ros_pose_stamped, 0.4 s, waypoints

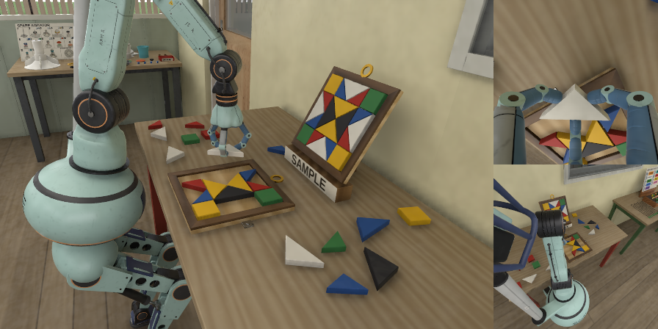R 282 -143 877, 1 1 -100, 47 -88 0, 41, tips 0 -30 133, 24 13 132, -24 14 132. Base. Camera -36 -1009 1323, 36 81 -47, 92 -39 2
pose: {position: {x: 0.2819, y: -0.1430, z: 0.8766}, orientation: {x: -0.970, y: -0.242, z: -0.008, w: 0.003}}
gripper: {position: 0.0410}
thumb: {thumb_x: 0.0000, thumb_y: -0.0300, thumb_z: 0.1330}
index: {index_x: 0.0242, index_y: 0.0131, index_z: 0.1322}
middle: {middle_x: -0.0245, middle_y: 0.0136, middle_z: 0.1319}
base: {forward: 0.0000, left: 0.0000, turn_left: 0.000}

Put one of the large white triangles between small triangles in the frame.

pose: {position: {x: 0.1933, y: -0.2259, z: 0.8751}, orientation: {x: -0.997, y: 0.073, z: 0.002, w: 0.000}}
gripper: {position: 0.0263}
thumb: {thumb_x: 0.0000, thumb_y: -0.0252, thumb_z: 0.1311}
index: {index_x: 0.0163, index_y: 0.0102, index_z: 0.1290}
middle: {middle_x: -0.0163, middle_y: 0.0094, middle_z: 0.1279}
